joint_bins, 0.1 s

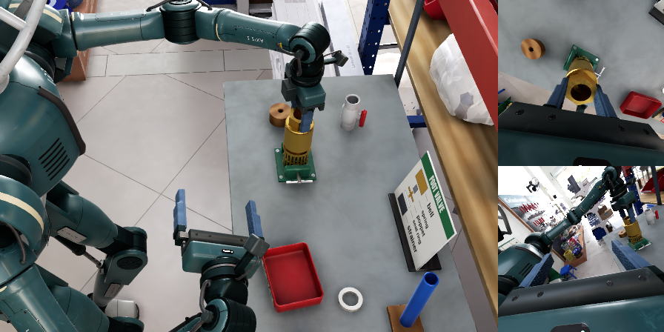R joints 34 38 2 102 -53 89 -23, 416 -195 315, -5 100 -7, 92 2 -38, 110. L joints 88 13 -71 52 -103 103 51, 601 118 167, -1 0 -100, 24 -97 0, 46. Torso joints 403. Camera 432 -702 1071, 4 61 -79, 100 -6 1

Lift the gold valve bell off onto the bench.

128 128 128 128 128 128 128 255 126 127 134 128 122 131 167 80 127
